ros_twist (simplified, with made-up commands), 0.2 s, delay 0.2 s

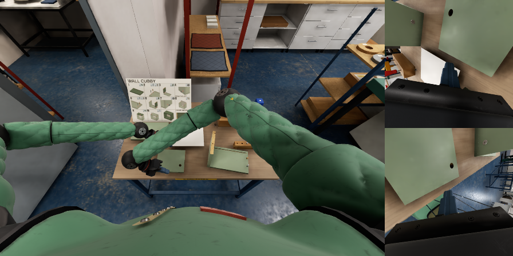R 406 145 57, -3 -68 -73, -3 -73 68, 0. L 572 140 57, -2 -68 -73, 3 73 -68, 0. Base. Head 0 54. Camera 137 7 858, 57 0 -82, 0 -100 0

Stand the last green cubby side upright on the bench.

right_twist: {linear: {x: 0.005, y: -0.001, z: -0.036}, angular: {x: 0.00, y: 0.00, z: 0.00}}
right_gripper: {position: 0.000}
left_twist: {linear: {x: 0.006, y: -0.004, z: -0.037}, angular: {x: 0.00, y: 0.00, z: 0.00}}
left_gripper: {position: 0.000}
cmd_vel: {linear: {x: 0.000, y: 0.000}, angular: {z: 0.00}}
head: {pan: 0.00, tilt: 0.00}
